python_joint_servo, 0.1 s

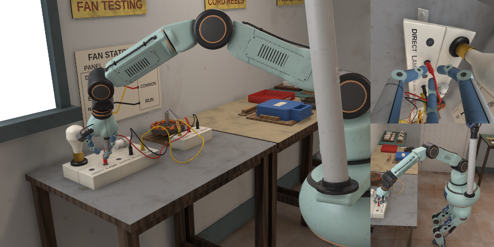R joints -35 49 63 -32 54 74, 597 321 92, 35 -19 -92, 85 -34 40, 23, tips 0 -20 147, 17 10 147, -17 10 146. Torso joints 259. Base. Camera -407 1021 517, 65 -71 -28, -74 -67 -5
arm.servo_j([-0.609, 0.858, 1.100, -0.566, 0.936, 1.293])
arm.gripper.move(0.023)
arm.move_thumb(0.000, -0.020, 0.147)
arm.move_index(0.017, 0.010, 0.147)
arm.move_middle(-0.017, 0.010, 0.146)
torso.move(0.259)
base.move(0.000, 0.000, 0.000)

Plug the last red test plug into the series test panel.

arm.servo_j([-0.559, 0.868, 1.025, -0.365, 0.984, 1.022])
arm.move_thumb(0.000, -0.019, 0.147)
